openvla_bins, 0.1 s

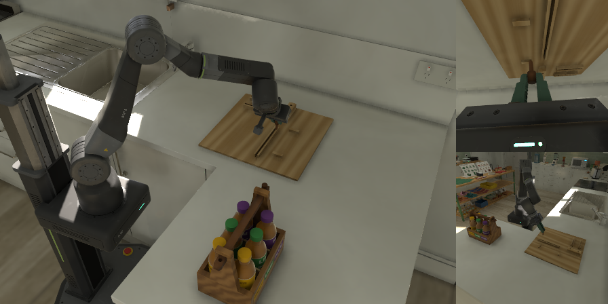R 168 -110 1438, 27 24 93, -90 -28 33, 14. Camera 1924, 0 -76 -65

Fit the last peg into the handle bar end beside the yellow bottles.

122 136 112 128 128 128 1
